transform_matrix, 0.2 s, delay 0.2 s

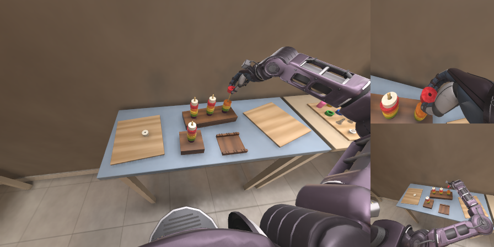R 547 -321 1037, 12 36 -93, 95 -33 0, 31, tips 14 17 105, 20 60 105, 5 61 105, -9 35 50, -18 34 45. Base. Camera 127 -19 1352, 64 -13 -76, -20 -98 0
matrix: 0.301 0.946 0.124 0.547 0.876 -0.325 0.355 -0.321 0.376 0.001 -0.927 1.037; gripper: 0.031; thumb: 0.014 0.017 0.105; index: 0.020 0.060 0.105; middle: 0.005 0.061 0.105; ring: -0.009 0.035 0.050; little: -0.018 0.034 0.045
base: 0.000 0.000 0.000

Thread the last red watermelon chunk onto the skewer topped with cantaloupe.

matrix: 0.301 0.946 0.124 0.546 0.876 -0.326 0.355 -0.320 0.376 0.002 -0.927 1.013; gripper: 0.016; thumb: 0.015 0.024 0.104; index: 0.020 0.056 0.105; middle: 0.005 0.059 0.104; ring: -0.009 0.035 0.049
